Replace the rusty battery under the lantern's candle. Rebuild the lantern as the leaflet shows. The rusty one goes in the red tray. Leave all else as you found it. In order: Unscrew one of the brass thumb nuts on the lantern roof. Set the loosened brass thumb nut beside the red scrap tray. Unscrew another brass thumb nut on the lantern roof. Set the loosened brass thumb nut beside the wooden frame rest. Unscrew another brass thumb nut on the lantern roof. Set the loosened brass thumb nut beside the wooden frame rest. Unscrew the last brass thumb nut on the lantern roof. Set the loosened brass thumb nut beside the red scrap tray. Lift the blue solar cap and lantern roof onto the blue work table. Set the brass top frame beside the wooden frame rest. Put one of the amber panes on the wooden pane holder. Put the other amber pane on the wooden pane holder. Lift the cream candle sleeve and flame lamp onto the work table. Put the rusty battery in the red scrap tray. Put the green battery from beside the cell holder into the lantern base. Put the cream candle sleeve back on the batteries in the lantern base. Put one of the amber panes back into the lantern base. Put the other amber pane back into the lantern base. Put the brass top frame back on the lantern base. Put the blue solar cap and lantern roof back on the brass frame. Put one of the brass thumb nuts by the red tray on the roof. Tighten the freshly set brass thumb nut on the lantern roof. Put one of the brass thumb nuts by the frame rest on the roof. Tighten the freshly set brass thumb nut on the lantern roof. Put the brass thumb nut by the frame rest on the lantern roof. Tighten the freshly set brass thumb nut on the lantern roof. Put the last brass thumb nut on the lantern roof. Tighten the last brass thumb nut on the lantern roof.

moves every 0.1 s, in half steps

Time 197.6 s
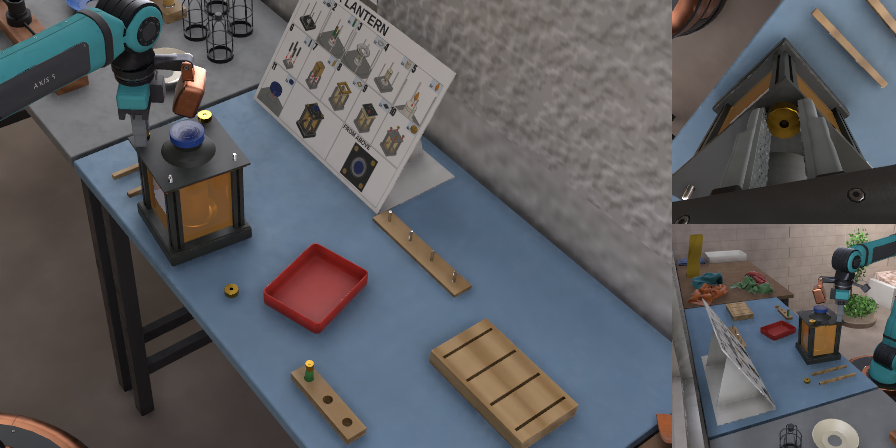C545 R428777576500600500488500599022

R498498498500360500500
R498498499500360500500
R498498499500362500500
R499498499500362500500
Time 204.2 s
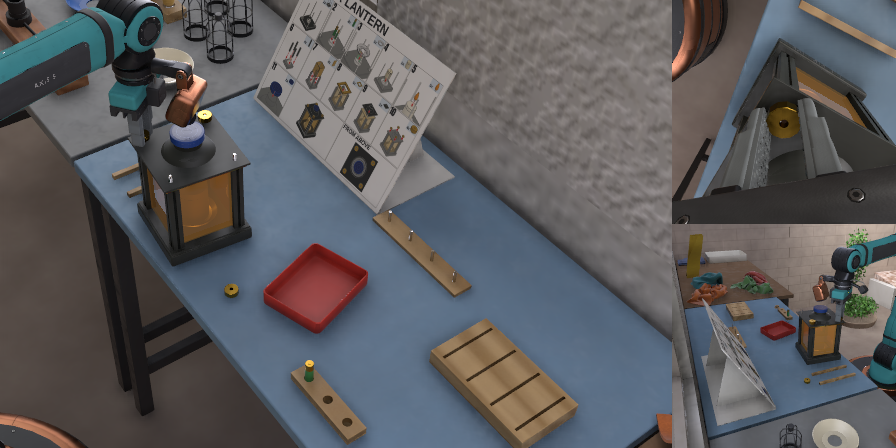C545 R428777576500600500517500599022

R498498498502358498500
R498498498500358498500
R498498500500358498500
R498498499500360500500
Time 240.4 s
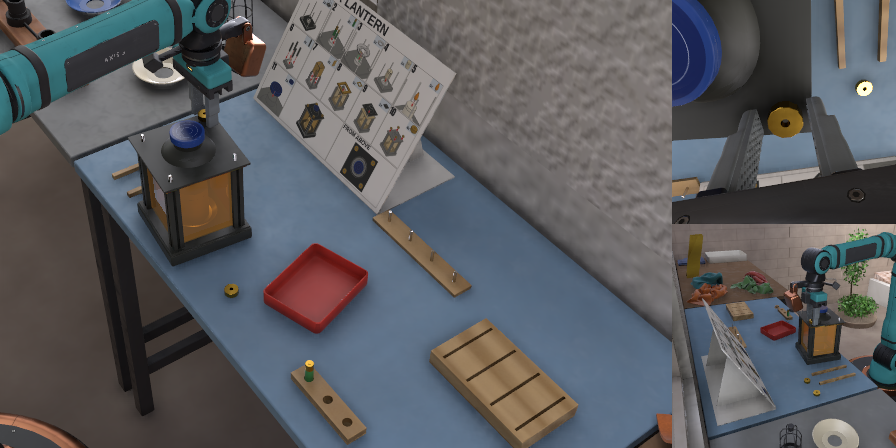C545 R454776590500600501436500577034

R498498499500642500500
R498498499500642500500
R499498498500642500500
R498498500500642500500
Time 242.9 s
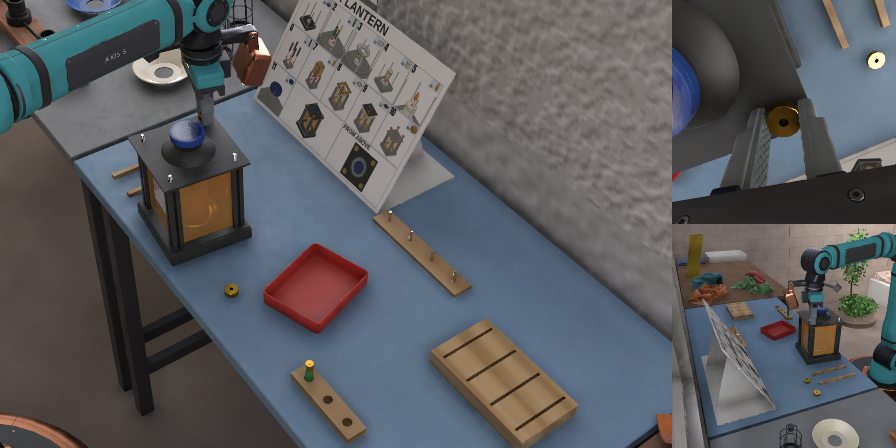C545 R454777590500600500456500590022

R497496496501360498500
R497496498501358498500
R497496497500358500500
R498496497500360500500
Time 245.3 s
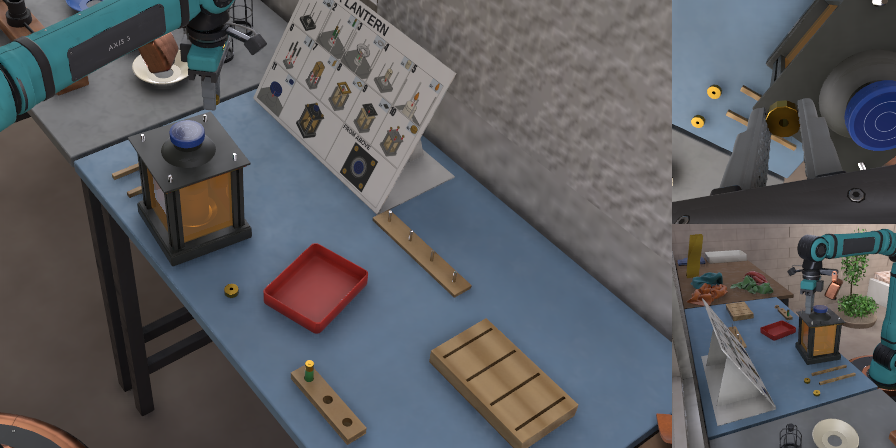C545 R457766588500600500487500401022

R577504453500558500500
R584520448500564498500
R594532442499570498500
R606548437499578498500
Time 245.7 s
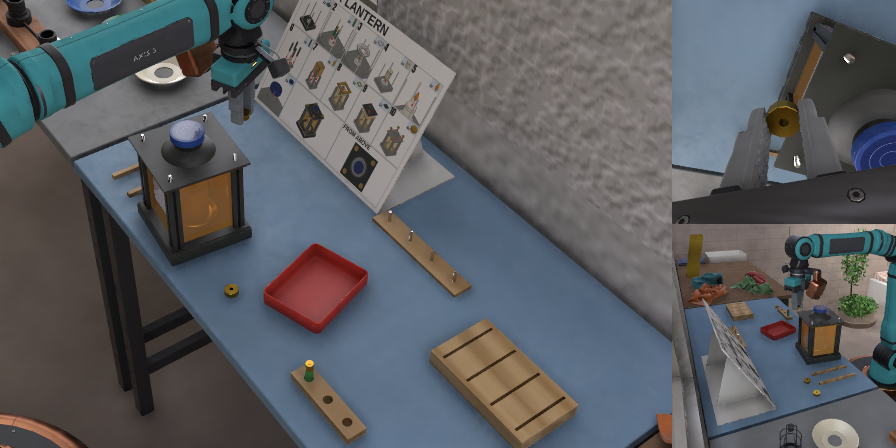C545 R473768579500600500450500414022

R610564434500580500500
R605580437499576498500
R595594443499568499500
R573608454498554499500
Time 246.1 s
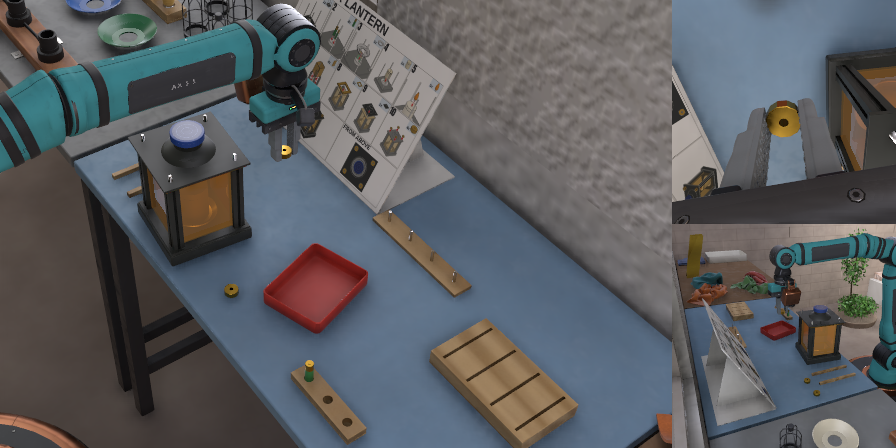C545 R491781569499600500418500443022

R553622466501540498500
R534636478501528498500
R521642486501518498500
R513636491
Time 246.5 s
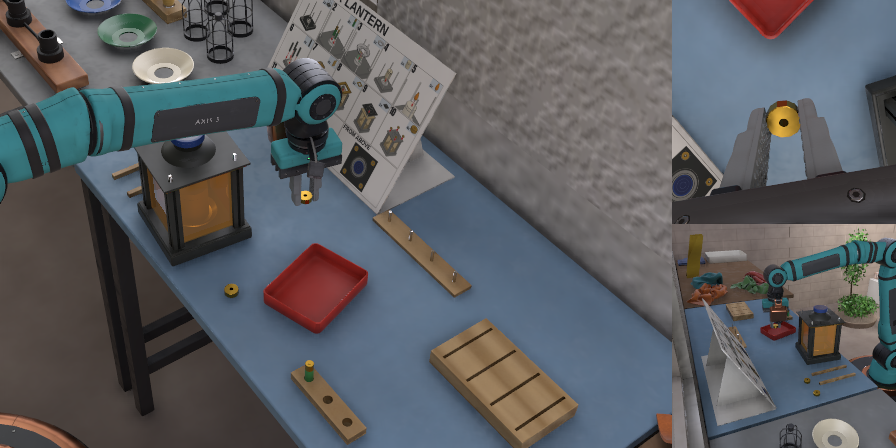C545 R499802564500600501408500461022

R507622494500506500500
R502594496
R498566499
R498538499
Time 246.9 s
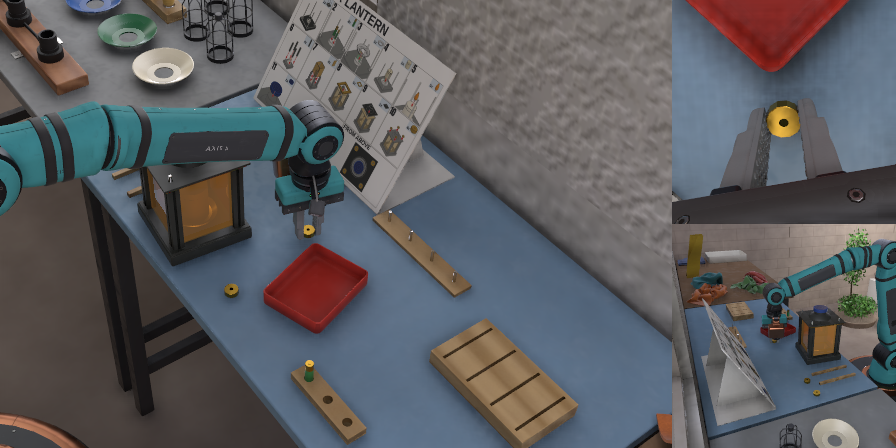C545 R500821564499600500407500463022

hold
hold
hold
hold
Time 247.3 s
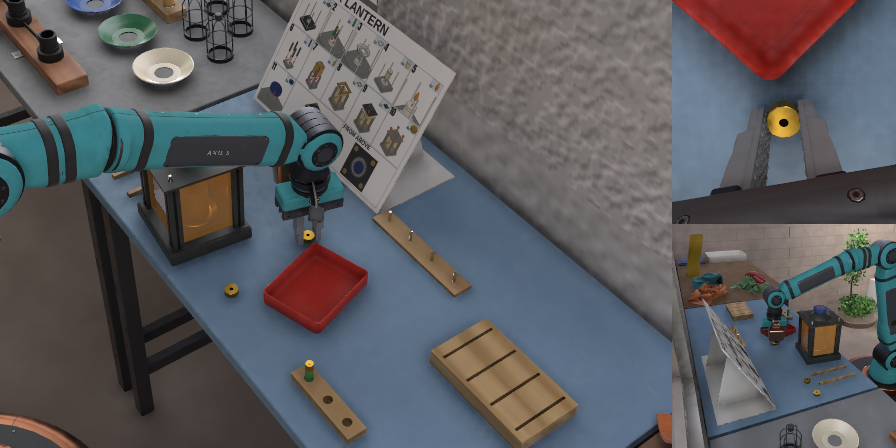C545 R500823564500600501407500463022

R496498499498500499540
R496498499500500500540
R497496501500500500538
R498496499
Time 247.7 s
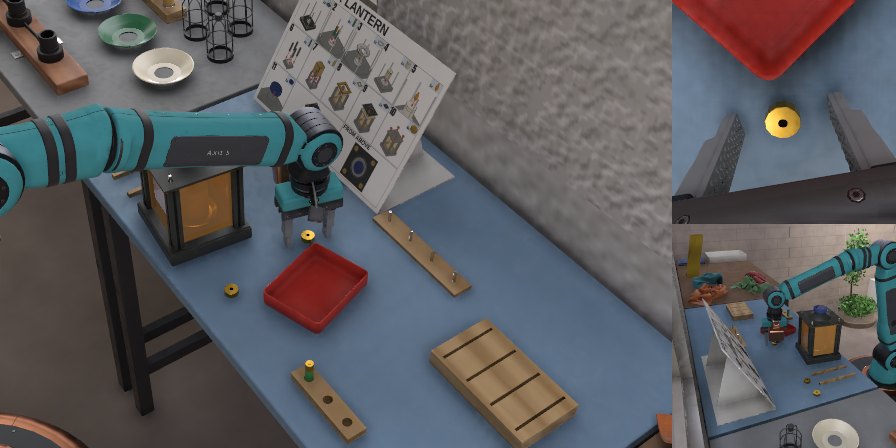C545 R500823564499600500407500463073

hold
hold
R498494499
R498478499
R497456501
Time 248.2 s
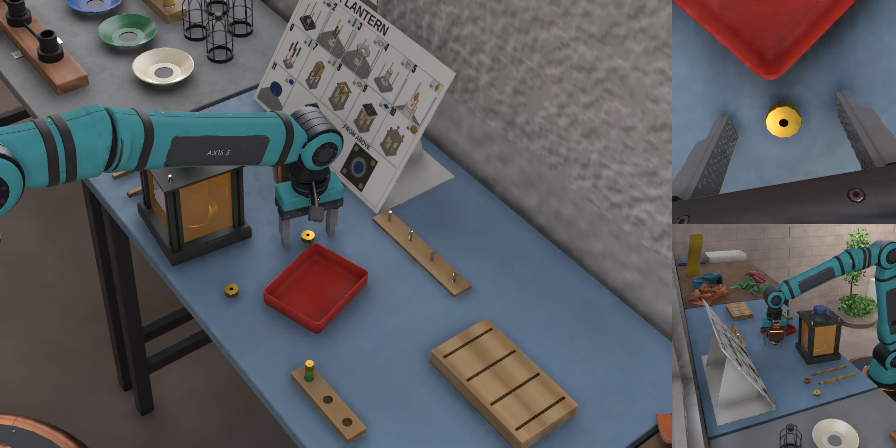C545 R500822564499600500407500463075

R496422500
R494390500
R487364499
R480348501
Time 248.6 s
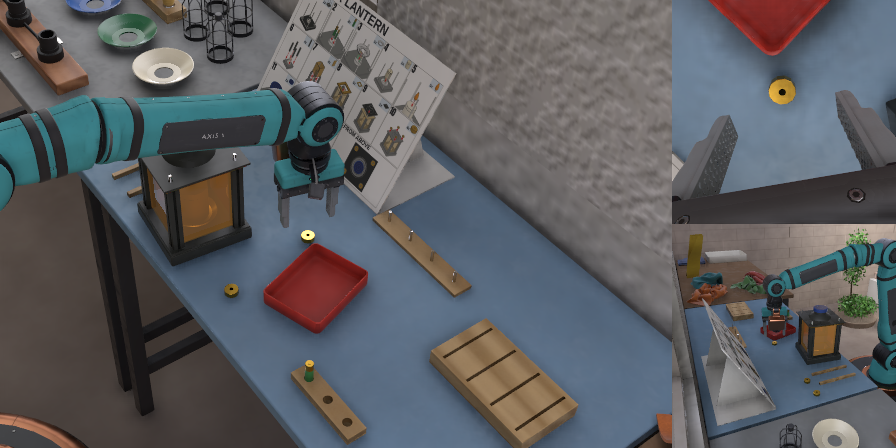C545 R499807564499600500407500463075

R471340502501498498500
R463340502
R450348506500496500500
R432360507500496500500
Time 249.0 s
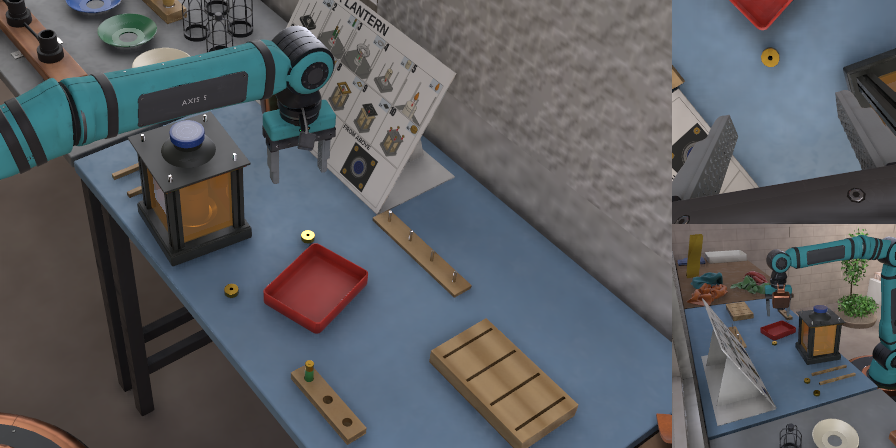C545 R494781564500600501407501462075

R407386512499494502500
R381408515500492500500
R358436518500488500500
R348456518500486500500
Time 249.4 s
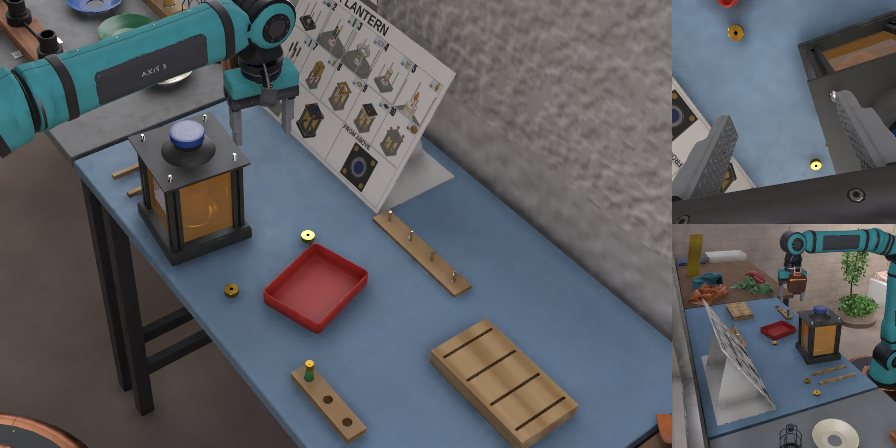C545 R477764567500600501409501458075

R351476517499486502500
R363488516499486502500
R392498514499488502500
R420504509
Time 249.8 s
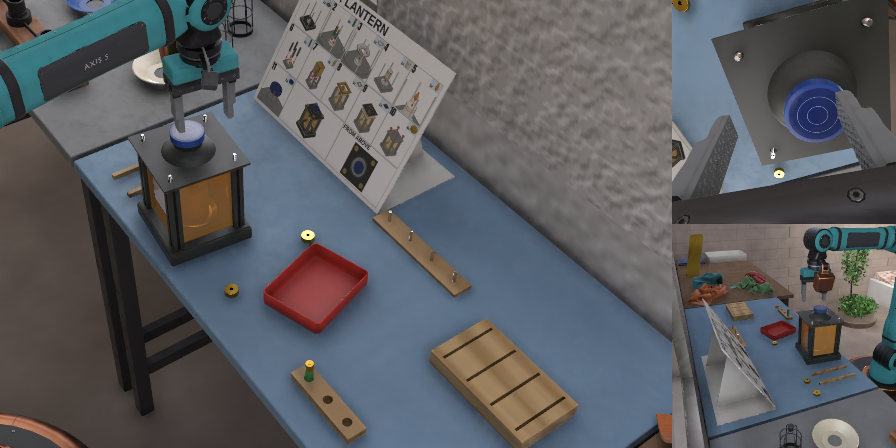C545 R454762569500600500413500451075

R456504505502496501500
R478504501
R493500500502498501500
hold
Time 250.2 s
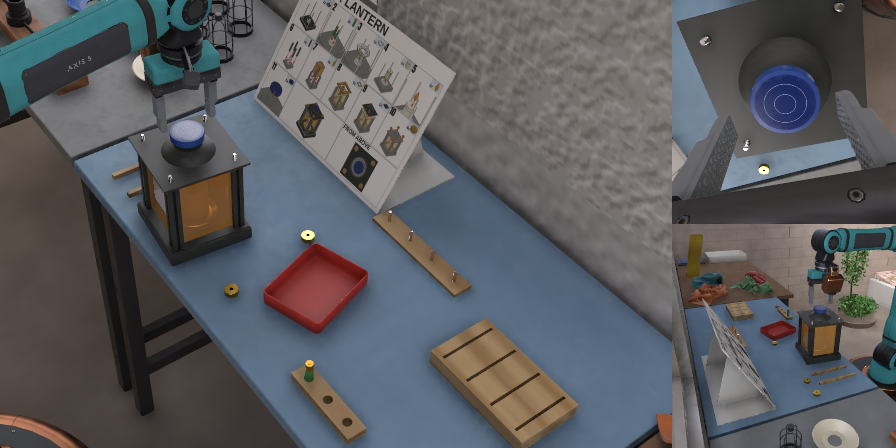C545 R449762570500600500414500449075

hold
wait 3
R497498498
hold
hold
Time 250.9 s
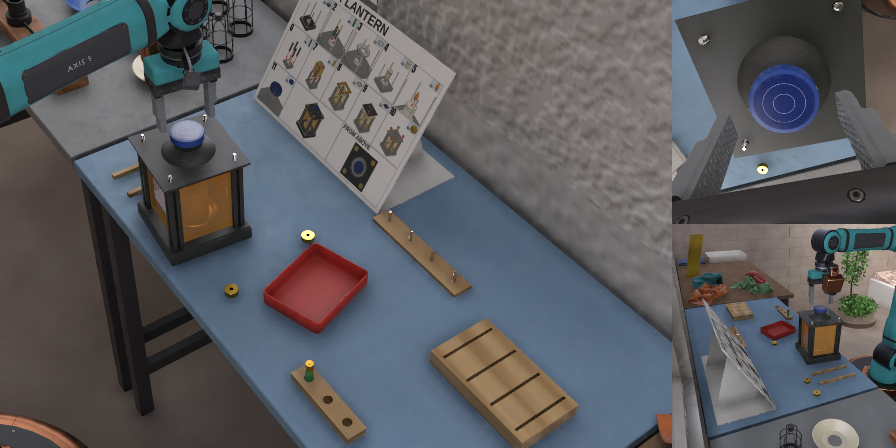C545 R448762570500600500414500449075

R498508499
R497518501
R497532501
R498540499500502500500
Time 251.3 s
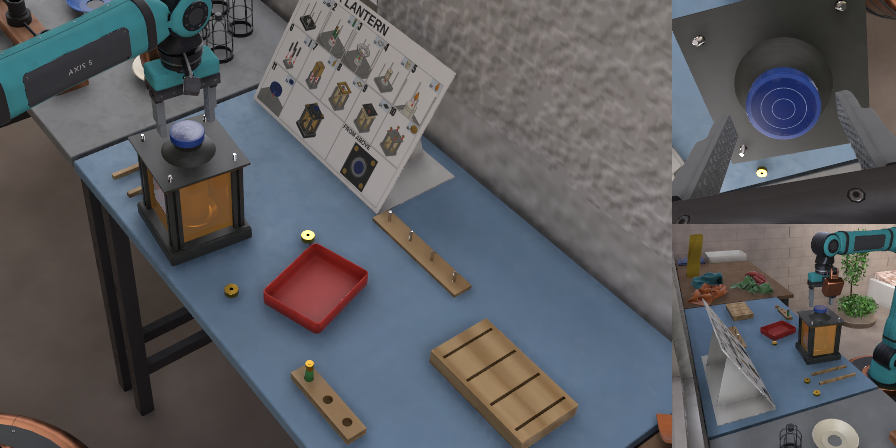C545 R448765570500600500414500449075

R498538499
R498532499
R498518499
hold
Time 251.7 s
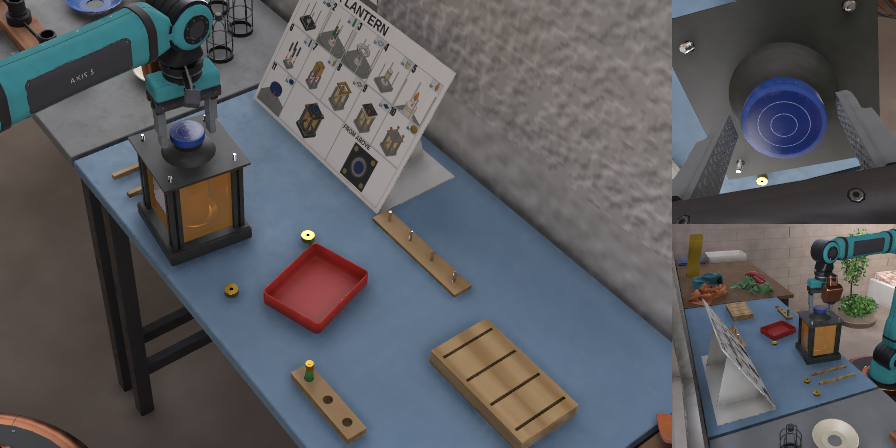C545 R448771571500600500413500450075

hold
hold
R498498499500500500460
R498498499500500500460
R498498499500500500460
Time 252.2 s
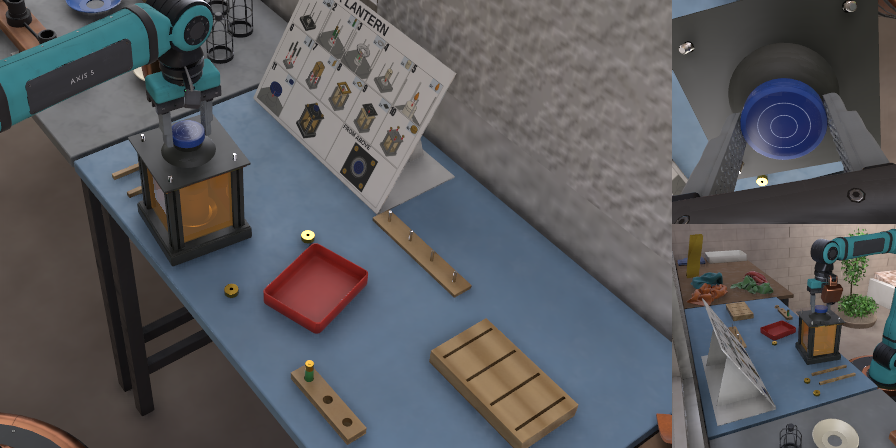C545 R448771570500600500413500450057

R498498499500500500490
R498494499500500500490
R498480499500500500490
R498460499
R503436499
